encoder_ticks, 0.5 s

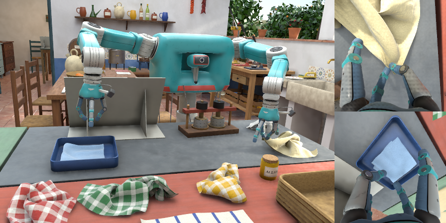R joints 76 82 -89 71 -78 76 -82, 477 -576 149, -1 -6 -100, -8 -100 6, 26, tips 0 -20 123, 78 0 121, 0 19 123, -75 0 122. L joints 85 24 -94 55 -81 71 64, 568 119 57, 0 2 -100, 95 31 1, 0, tips 0 5 124, 77 0 122, 0 -7 126, -76 0 122. Torso joints 475. Base. Camera 1489 -644 452, -91 32 -26, 32 95 4
2918,2984,1033,2861,1166,2912,1112,26,0,-20,123,78,0,121,0,19,123,-75,0,122,3019,2320,984,2670,1127,2860,2780,0,0,5,124,77,0,122,0,-7,126,-76,0,122,475,0,0,2048

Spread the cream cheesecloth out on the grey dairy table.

2918,2983,1033,2861,1166,2912,1112,26,0,-20,124,78,0,121,0,20,123,-75,0,122,3023,2323,988,2687,1129,2861,2782,0,0,-27,97,76,0,122,0,38,80,-75,0,122,475,0,0,2048
